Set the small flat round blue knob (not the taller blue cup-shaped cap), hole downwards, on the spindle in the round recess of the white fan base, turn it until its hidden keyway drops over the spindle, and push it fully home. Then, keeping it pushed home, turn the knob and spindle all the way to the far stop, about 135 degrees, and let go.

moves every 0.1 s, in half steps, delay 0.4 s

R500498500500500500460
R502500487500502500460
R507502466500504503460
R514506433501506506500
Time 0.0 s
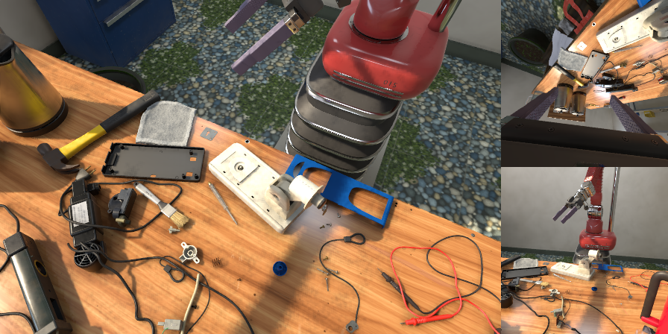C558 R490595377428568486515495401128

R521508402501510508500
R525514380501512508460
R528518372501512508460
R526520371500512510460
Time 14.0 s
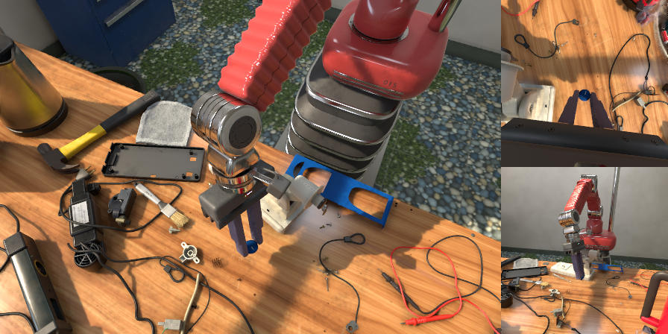C558 R500649299515593466427487433028

R503510606533512509500
R521516597547510514500
R528518587554508514500
R529518573551506515500
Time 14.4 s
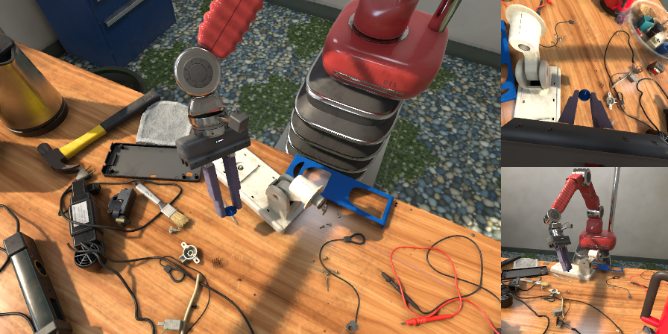C558 R490647318517585450419483443028

R524514559545504513500
R518508540535502510500
R512504524524502508500
R506502512
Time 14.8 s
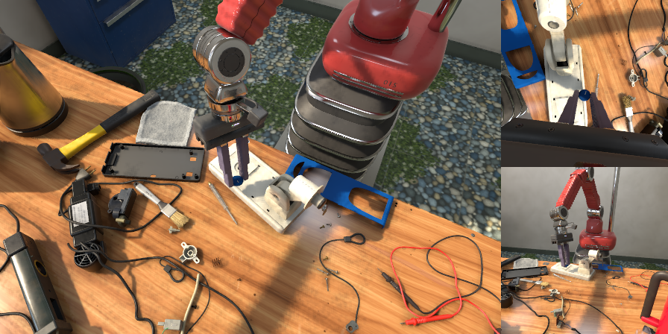C558 R494650337506597478416493446028

hold
R502498501
hold
hold
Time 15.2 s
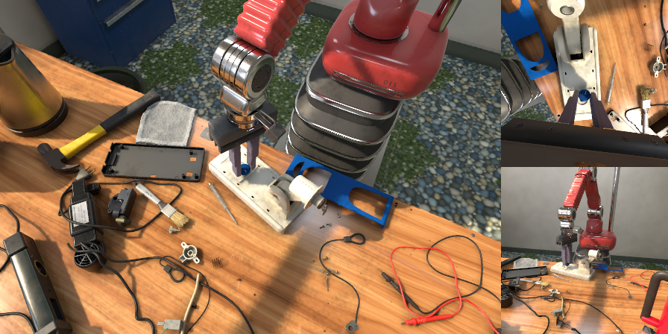C558 R497653345500600499416499446028

hold
R500496500
R498496499
hold
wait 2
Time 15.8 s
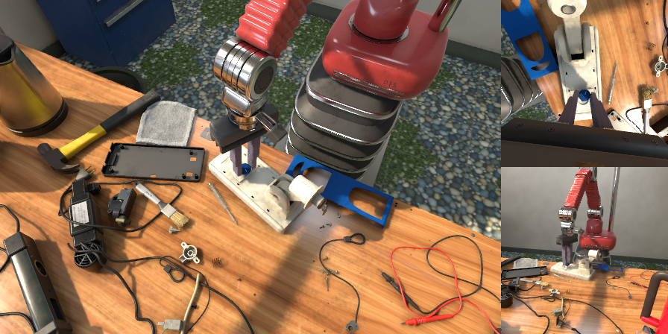C558 R497653345500600499416499446028

R496498512503500500500
R491500523
R487506525
R489510519
R495506511
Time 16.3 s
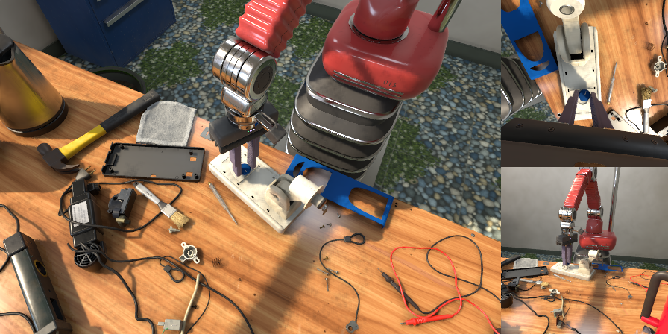C558 R497653345500600499416499446028

hold
hold
hold
R500500500500492500500
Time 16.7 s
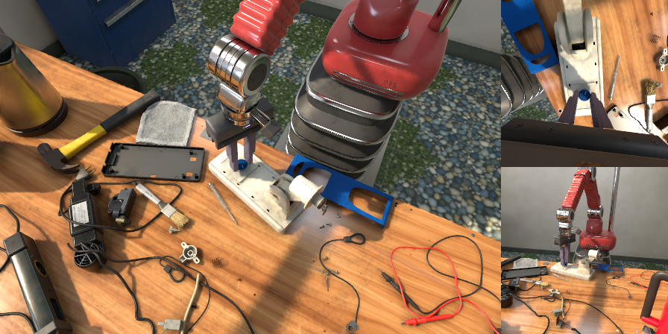C558 R495654349500600500416500446028

R500502500500482500500
R500504500500472500500
R500504500500466500500
R500504500500462500500
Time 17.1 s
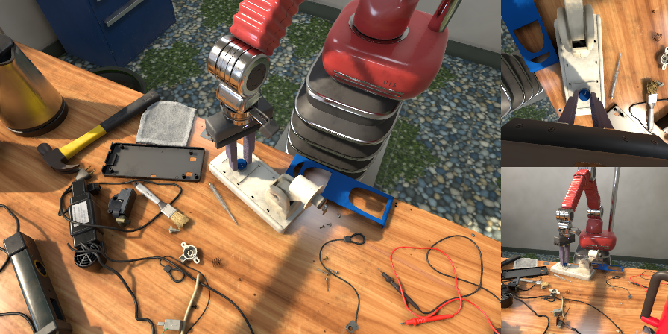C558 R495654349500600500416500446028

R502504501500460500500
R502506501500462500500
R500504500500466500500
R500502500500478500500
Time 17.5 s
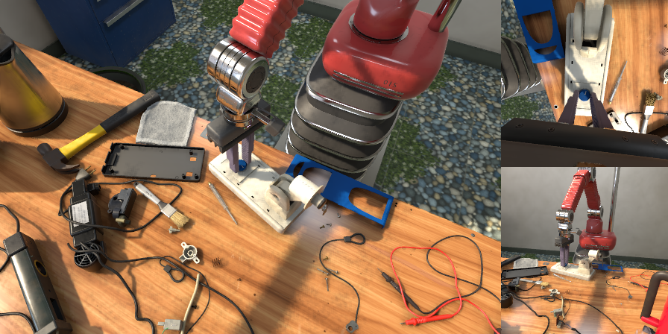C558 R495656349500600500429500430028

hold
hold
R502508501
R502512501
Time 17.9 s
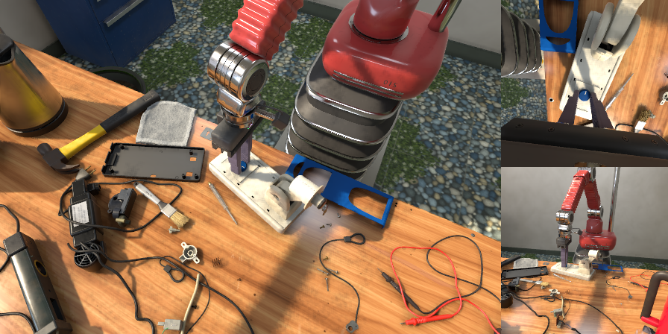C558 R495657349500600500449500414028

R502518501
R502522501
R502524501
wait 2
R500512500
R500504500
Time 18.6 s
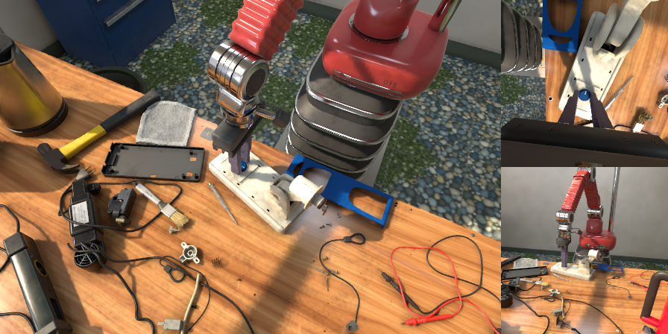C558 R495657349500600500451500413028

R500498500
R500494500
hold
hold
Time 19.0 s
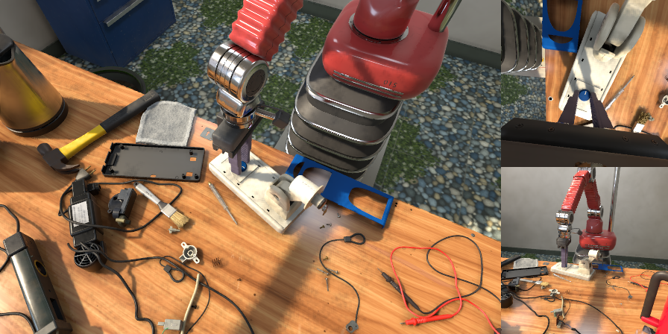C558 R495657349500600500451500413028

R502494501
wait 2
R500502500
R500508500500502500500
R500506500500518500500
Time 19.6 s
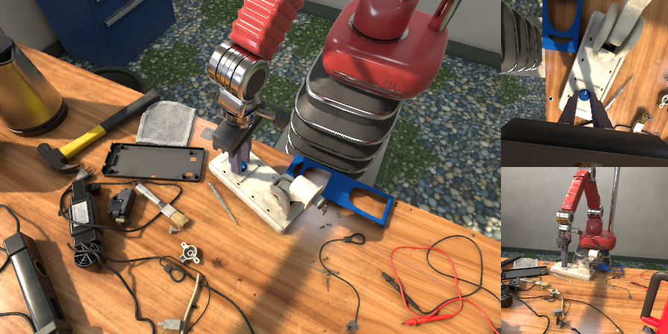C558 R495657349500600500451500413028

R500506500500540500500
R500506500500570500500
R500506500499592502500
R500506500499602502500
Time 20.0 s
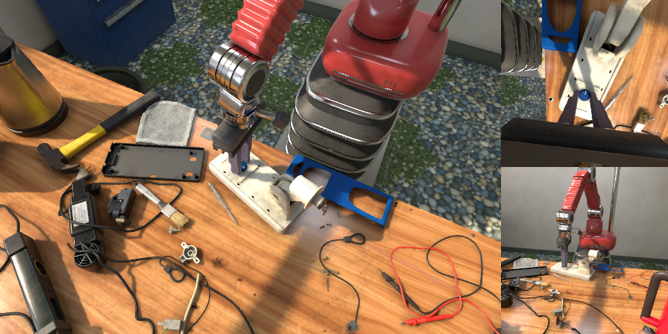C558 R495657349500600500449500414028

R502506501500602500500
R500506500498602499500
R500506500497600500500
R500506500500602500500
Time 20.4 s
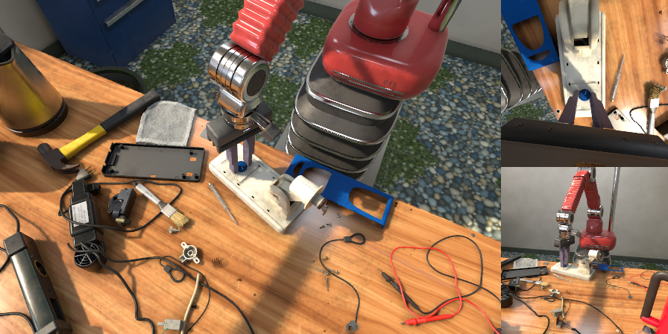C558 R495657349500600500413500450028

R502506501500602500500
R500506500500602500500
R500506500499600502500
R500506500500596500500
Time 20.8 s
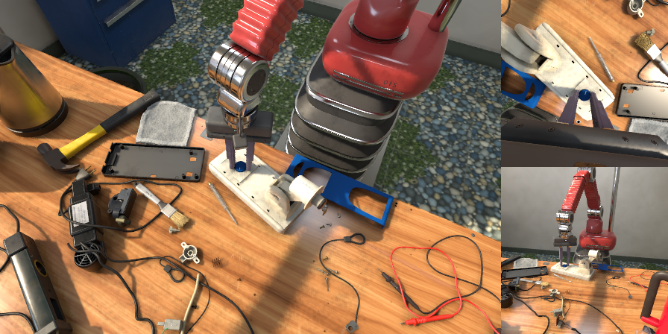C558 R495657349500600500402500519028

R500506500498580499500
R500506500498562499500
R500506500499542502500
R500506500499528502500
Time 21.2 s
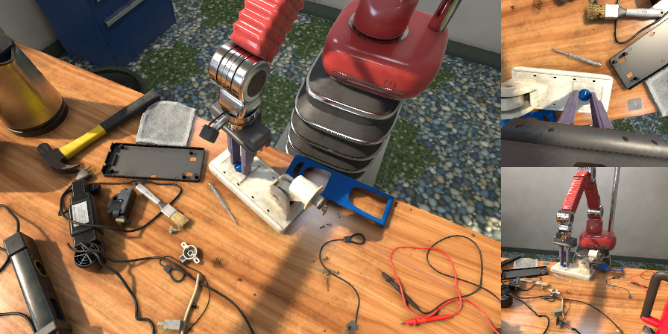C558 R495657349500600501437499578028

hold
R500506500500506500500
R500498500500500500500
hold
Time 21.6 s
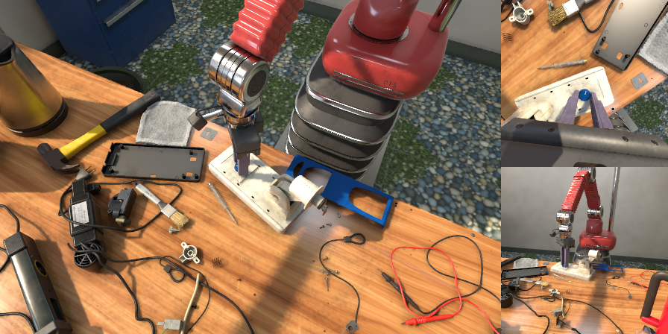C558 R495657349500600501472499596028

hold
hold
hold
R502498501500500500512
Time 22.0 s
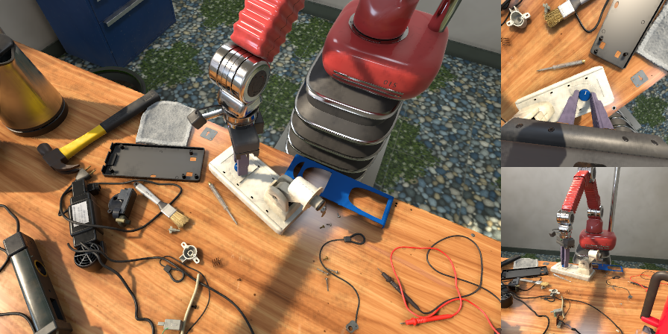C558 R495657349500600500475499597028

hold
hold
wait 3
R499492502500500500540
R499476502497500500500
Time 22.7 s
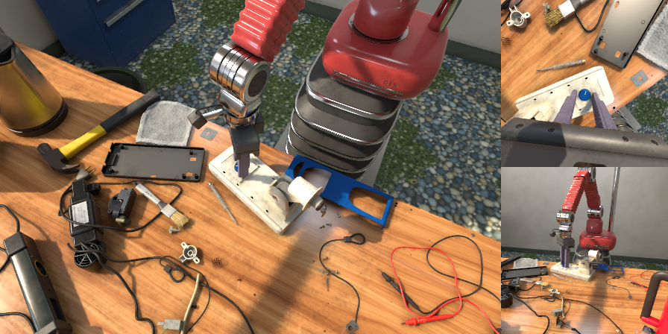C558 R495657349500600501475499597040

R498454506491500499500
R497430515477500494500
R494416525465500490500
R493418534455500487500
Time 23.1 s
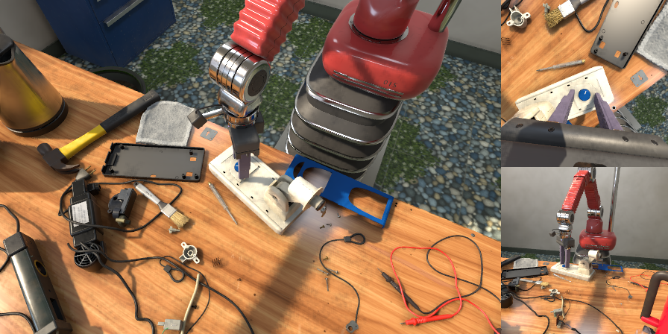C558 R495656349500600500475499597054

R491428536451500487500
R491440533452500488500
R493452527459498488500
R495466521470498491500
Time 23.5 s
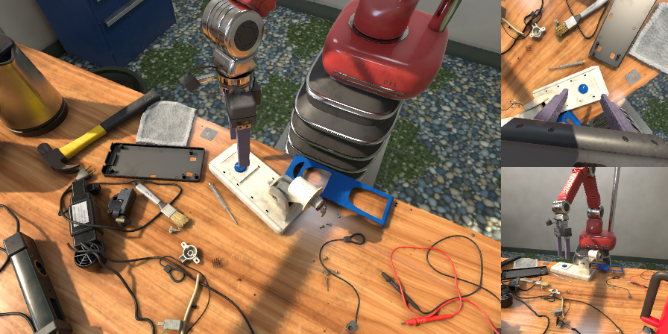C558 R494642352504598482475518595080

R495478514479500495500
hold
R502496501
hold
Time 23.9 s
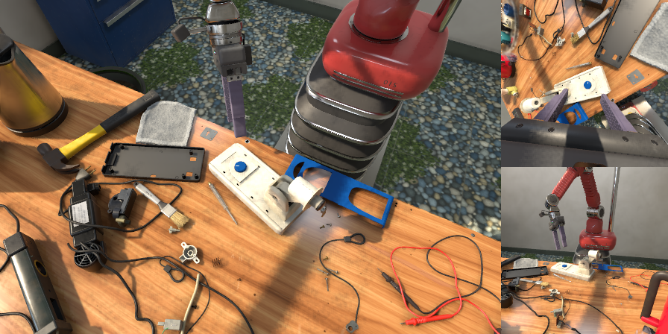C558 R492631359512587453478549585080

hold
hold
hold
hold
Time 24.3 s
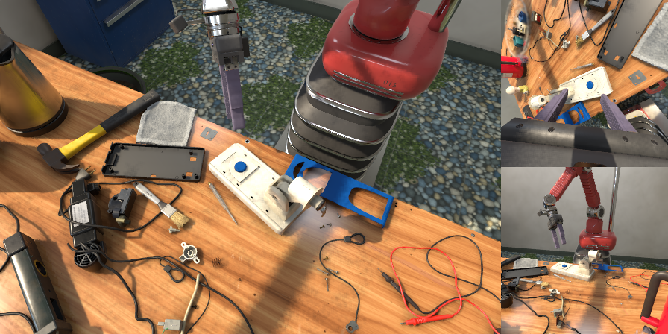C558 R492630360513584447479554581080

hold
hold
hold
hold
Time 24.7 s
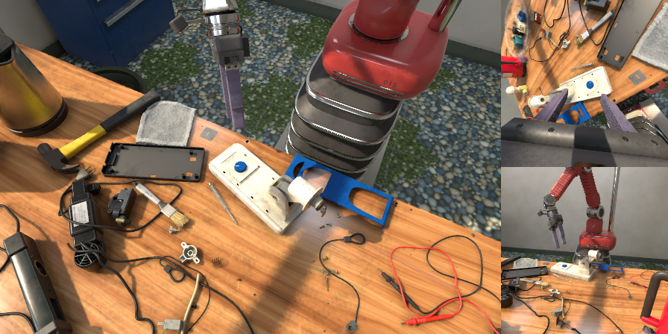C558 R492630360513584447479554581080

hold
hold
hold
hold
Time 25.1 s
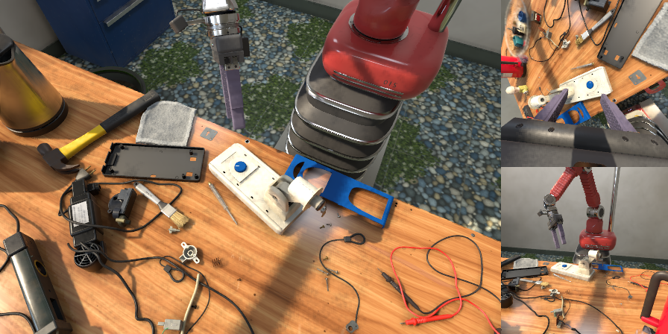C558 R492630360513584447479554581080

done
